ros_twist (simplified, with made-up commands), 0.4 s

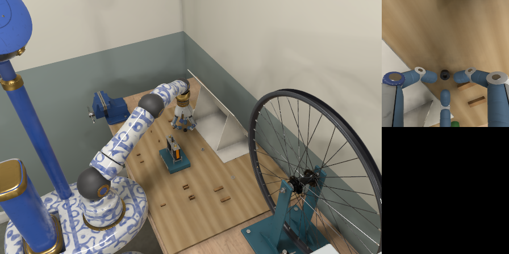R 552 358 36, 0 -1 -100, -50 87 -1, 32, tips 0 -24 133, 21 12 133, -21 12 133. Base. Camera 87 -810 1140, 29 69 -66, 90 -43 -4

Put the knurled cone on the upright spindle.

twist: {linear: {x: -0.002, y: -0.003, z: -0.024}, angular: {x: 0.00, y: 0.00, z: 0.00}}
gripper: {position: 0.032}
thumb: {thumb_x: 0.000, thumb_y: 0.000, thumb_z: 0.000}
index: {index_x: 0.000, index_y: 0.000, index_z: 0.000}
middle: {middle_x: 0.000, middle_y: 0.000, middle_z: 0.000}
cmd_vel: {linear: {x: 0.000, y: 0.000}, angular: {z: 0.000}}
